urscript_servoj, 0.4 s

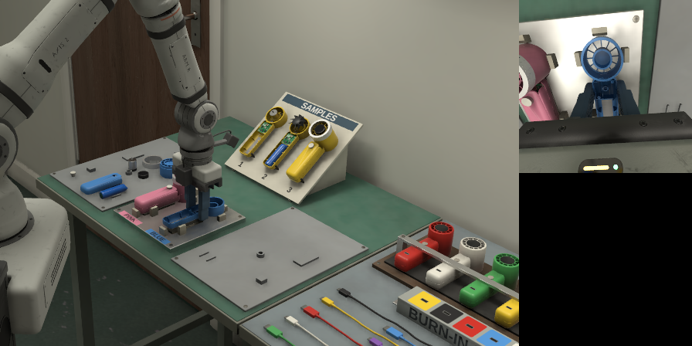R joints 47 45 115 0 20 1, 379 -345 32, 0 0 -100, -75 -66 0, 32. Torso joints 550. Base. Camera -1230 -451 942, 89 -1 -45, 0 -100 2
servoj([0.8256, 0.7831, 2.0130, 0.0043, 0.3468, 0.0142])
rq_move(181)
set_torso([0.550])
set_base([0.000, 0.000, 0.0000])

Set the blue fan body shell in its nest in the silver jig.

servoj([0.8253, 0.8040, 2.0076, 0.0041, 0.3315, 0.0147])
rq_move(156)
